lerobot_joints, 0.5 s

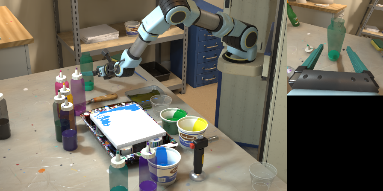R joints 36 58 -31 105 -103 38 -13, 314 -774 867, -44 -83 -35, -88 47 0, 80. Torso joints 637. Camera 2146 74 1786, -84 -27 -46, -31 95 0
{"j1.pos": 36.3, "j2.pos": 58.1, "j3.pos": -31.0, "j4.pos": 105.4, "j5.pos": -103.2, "j6.pos": 38.4, "j7.pos": -12.9, "grip.pos": 100, "t1.pos": 636.8}

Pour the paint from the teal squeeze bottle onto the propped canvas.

{"j1.pos": 41.1, "j2.pos": 62.0, "j3.pos": -31.8, "j4.pos": 99.0, "j5.pos": -104.9, "j6.pos": 35.4, "j7.pos": -13.4, "grip.pos": 100, "t1.pos": 636.8}
